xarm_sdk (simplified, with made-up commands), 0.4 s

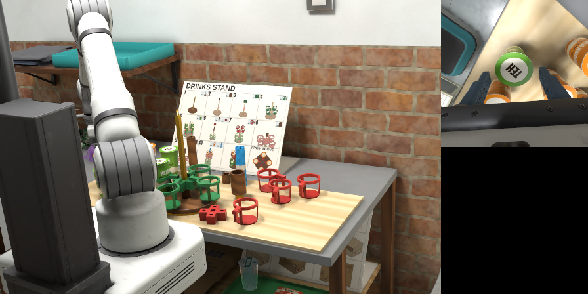R 431 457 129, 0 0 -100, 75 67 0, 75. Camera -749 -794 714, 78 54 -32, 54 -84 -8
arm.set_servo_cartesian([430.8, 456.6, 129.2, -179.8, 0.1, 131.8])
arm.set_gripper_position(579)

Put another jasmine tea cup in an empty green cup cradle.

arm.set_servo_cartesian([430.7, 456.4, 110.9, -180.3, 0.1, 131.8])
